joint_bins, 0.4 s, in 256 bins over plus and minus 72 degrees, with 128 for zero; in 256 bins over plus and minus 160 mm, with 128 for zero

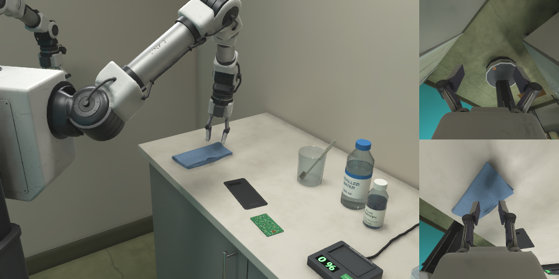R joints 137 35 100 -30 -39 -2, 516 -422 67, -2 13 -99, 4 -99 -13, 38. L joints 124 0 68 0 -56 0, 680 247 131, 0 0 -100, 0 -100 0, 96. Torso joints 651. Camera -739 -697 679, 88 21 -43, 23 -97 0

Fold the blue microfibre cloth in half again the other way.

120 123 111 143 115 72 113 128 128 128 128 128 128 255 128
